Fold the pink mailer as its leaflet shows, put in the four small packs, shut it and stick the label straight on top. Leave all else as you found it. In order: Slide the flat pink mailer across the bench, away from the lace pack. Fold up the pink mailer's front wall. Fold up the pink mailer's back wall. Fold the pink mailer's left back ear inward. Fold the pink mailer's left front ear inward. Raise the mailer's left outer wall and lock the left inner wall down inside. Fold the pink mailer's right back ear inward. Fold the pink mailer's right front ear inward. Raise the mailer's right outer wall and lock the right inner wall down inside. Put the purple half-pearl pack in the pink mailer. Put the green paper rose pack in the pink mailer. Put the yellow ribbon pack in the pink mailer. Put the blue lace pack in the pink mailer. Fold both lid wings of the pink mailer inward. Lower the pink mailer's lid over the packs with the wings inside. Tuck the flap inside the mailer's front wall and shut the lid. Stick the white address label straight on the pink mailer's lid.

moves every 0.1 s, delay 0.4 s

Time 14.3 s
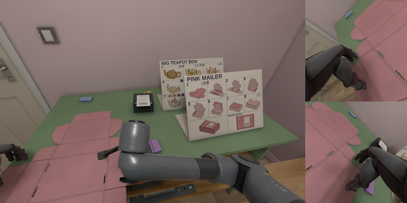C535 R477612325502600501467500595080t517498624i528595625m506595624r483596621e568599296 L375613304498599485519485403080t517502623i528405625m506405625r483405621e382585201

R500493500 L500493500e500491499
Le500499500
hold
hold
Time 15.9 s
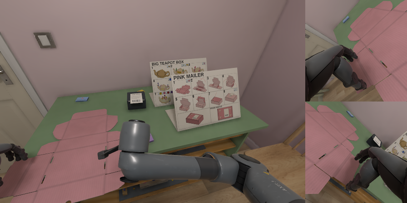C535 R477612326502600501467500595080t517498624i528595625m506595624r483596621e568599300 L375613304498599484519485403080t517502623i528406625m506405625r483405621e382585203

B472501486
L500501502 B486500495
B496500504
B501500517
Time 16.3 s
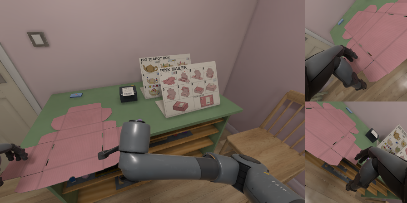C535 R478612326502600501467500595080t517498624i528595625m506595624r483596621e568599300 L375613304498599485519485403080t517502623i528406625m506405625r483405621e382585203

R499500501 B501500533
L499499498 B500500548
R498499498 B500500559
L499500498 B500500566
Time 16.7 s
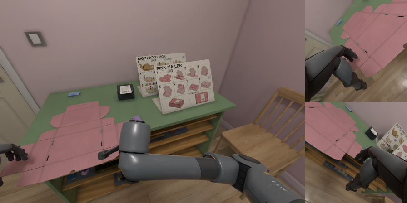C535 R478612325502600501467500595080t517498624i528595625m506595624r483596621e569599296 L375613304498599485519485403080t517502623i528406625m506405625r483405621e382585202

B500500570
R500500500 L500500499 B500500569
B500500564
B500500555
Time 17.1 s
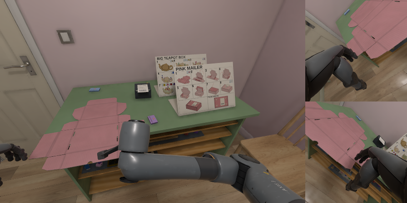C535 R477612326502600501467500595080t517498624i528595625m506595624r483596621e568599296 L375613304498599485519485403080t517502623i528406625m506405625r483405621e382585202

L501500501 B500500544
B500500530
R502500500 L501499501 B500500514
L502499502
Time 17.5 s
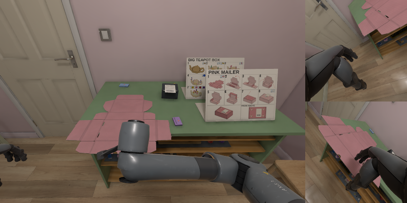C535 R477612325503600501467500595080t517498624i528595625m506595624r483596621e570599295 L375613303498599485519485403080t517502623i528406625m506405625r483405621e382585204

R502500501
hold
hold
hold
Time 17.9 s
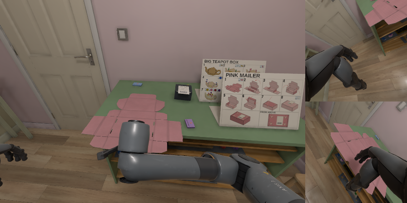C535 R477612325503600501467500595080t517498624i528595625m506595624r483596621e569599296 L375613304499599485519485403080t517502623i528406625m506405625r483405621e382585201

R503502504505504503500 L511501508500508500500
R506504507511507506500 L523502516501516499500
R508505508513508507500 L527501520501518499500
R508505508513508507500 L526502520501518499500
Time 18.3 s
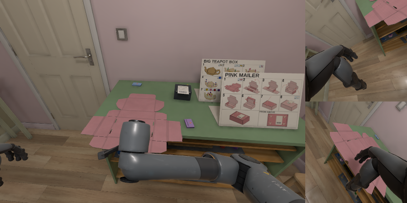C535 R477612326502600501467500595080t517498624i528595625m506595624r483596621e569599296 L375613304498599485519485403080t517502623i528406625m506405625r483405621e382585201

R507505507512508507500 L525503520501518498500
R507506506512508507500 L525503521501518498500
R507507506512508507500 L526502522501518499500
R507507506513508507500 L526502522501518499500
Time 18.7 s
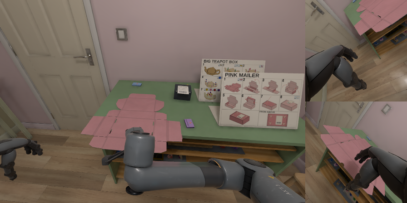C535 R480613329495598517478483596080t517498624i528595625m506595624r483596621e573601294 L384614311496599486497486401080t517502623i528406625m506405625r483405621e379584206

R506507505513508507500 L525502522501518498500
R505508504512508506500e504505494 L525502523502517498500
R503510504512505504500e504502496 L525502523502517498500
R501512504512501502500 L526502524501518498500
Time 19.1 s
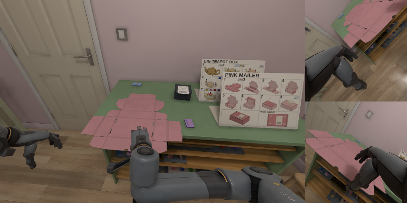C535 R483616333488593536493463593080t517498624i528595625m506595624r483596621e578604289 L396615321495599488469487406080t517502623i528406625m506405625r483405621e376581217

R500514503512499501500 L527502524501518499500
R499515503512499501500 L527503525501518499500
R498515503511499501500 L527503526502518498500
R498515504511499500500 L526502526502518498500
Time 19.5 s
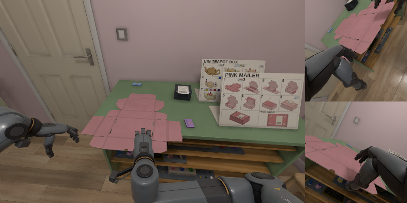C535 R484619335485583554505446584080t517498624i528595625m506595624r483596621e580606286 L407616332495599491444490418080t517502623i528406625m506405625r483405621e374579230

R500512510509499500500 L527502526501518498500
R501509515506499500500e500496505 L527502526501517499500
R501505511 L528502527501517499500
R501502503501500500500 L528502527501518499500
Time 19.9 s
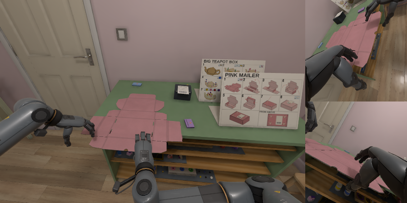C535 R484625338483571568505432573080t517498624i528595625m506595624r483596621e581607284 L419618343495600494423492437080t517502623i528406625m506405625r483405621e376581247

L528502527502518499500
L529502528502517499500
L530502528501518499500
L529504527501517499500
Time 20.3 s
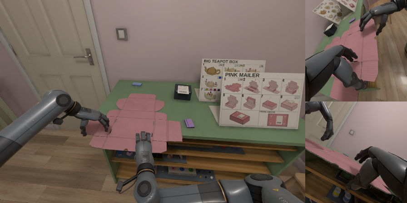C535 R484628342483566573504426567080t517498624i528595625m506595624r483596621e581607285 L431619355495600496408494460080t517502623i528406625m506405625r483405621e384585265

L523513522501513499500
L516521516501510499500
L508524508
L502523502501501500500
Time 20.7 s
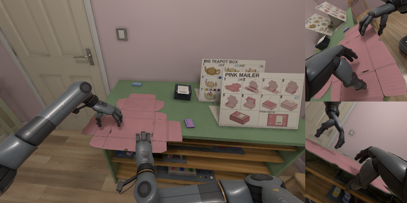C535 R484628342483566574504426567080t517498624i528595625m506595624r483596621e581607285 L445620368497600499401497488080t517502623i528406625m506405625r483405621e398585283

L500514500
L499512499
Li500500499
hold
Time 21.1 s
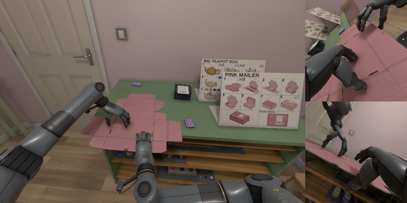C535 R484628342483566573504426567080t517498624i528595625m506595624r483596621e581607285 L451629374499600500400499500080t517502623i528406625m506405624r483405621e409584292

hold
hold
R499501503 Lm500498502
hold
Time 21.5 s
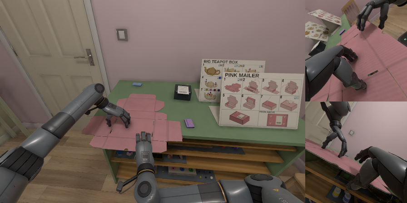C535 R484628342483565574504426567080t517498624i528595625m506595624r483596621e581607286 L451629374501600501400501500080t517502623i528406625m506406624r483405621e409585292

R499501503 Lt500499500
Li500499501
Lt500499501
Lm500497503
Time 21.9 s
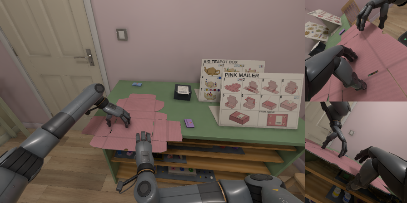C535 R484628343483565574504426567080t517498624i528595625m506595624r483596621e581607286 L451629375501600501400501500080t517502623i528406624m506406624r483405621e409585292

R500495504499500500500 L498512500498500502500
R501485509497500500500 L499514500498499500500m500497502
R501478514494500500500 L499516500498499500500t500499500m500499500
R501477516491500501500e503489509 L498516500t500493500i500503500m500500499
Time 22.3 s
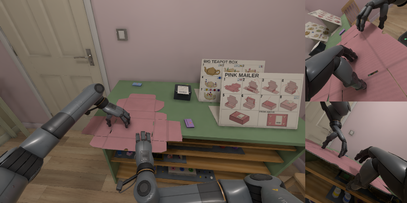C535 R484628343483565574504426567080t517498624i528595625m506595624r483596621e580607286 L451629375501600502400501500079t517501624i528406625m506406624r483405621e409585292

R501478520488500501500e502487510 Lt500488501i500505500m500501499
R501479524485500501500t500506501e500487511 Lt500489501
R501482527484500501500t501508501 Lt500491501m500500501
R501486530484501501500t502509502 Lt500493501i500503501
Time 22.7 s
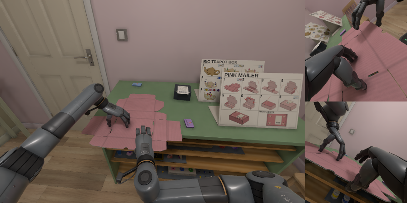C535 R484623346483569571504429570082t517496623i528595625m506595624r483596621e581605288 L451629375502600501400502500080t517503624i528405625m506408625r483405621e409586293

R502492533483501501500t502509502 Lt500494501i500502501m500499501
R502499535483500501500t502509502 Lt500495501i500501500
R503505537484500501500t502510502e492486512 Lt500496501
R503510537485501500500e491487512 Lm500499501
